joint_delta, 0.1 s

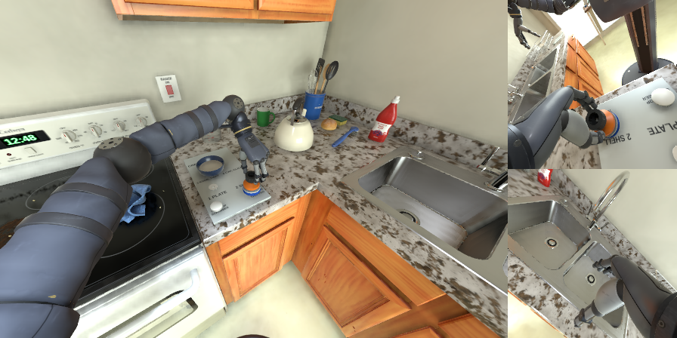R joints 99 121 -59 124 -99 99 -138, 253 -562 191, 0 1 -100, 71 -71 -1, 96, tips 15 -12 123, 21 106 124, 4 106 125, -13 107 122, -28 104 102. L joints 93 14 -87 54 127 -96 -90, 562 40 71, 0 1 -100, 69 72 1, 47, tips 16 -14 125, 24 -75 126, 7 -76 126, -10 -43 57, -22 -41 52. Torso joints 643. Base. Head 4 39. Camera 136 4 445, 78 5 -63, 7 -100 0

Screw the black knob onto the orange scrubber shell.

R501505492501498493498500 L506601484662479701764509t500502500i499493500m500494500r500501504l501502506 T503 B500500500 E499500
